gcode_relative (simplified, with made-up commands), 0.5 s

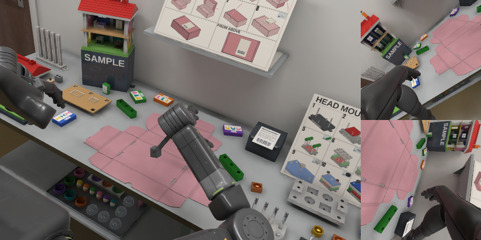R 642 -147 179, 61 -49 -62, 56 82 -10, 96, tips 15 -12 123, 21 106 124, 4 106 125, -13 107 122, -28 104 102. L 449 285 170, 0 0 -100, -100 0 0, 96, tips 15 12 123, 21 -106 124, 4 -106 125, -13 -107 122, -28 -104 102. Base. Camera -128 -418 793, 75 33 -58, 48 -87 13

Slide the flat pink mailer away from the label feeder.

T1 G91 G1 X-38.0 Y-21.5 Z-19.5 A8.4 B15.8 C-12.7 S96.0
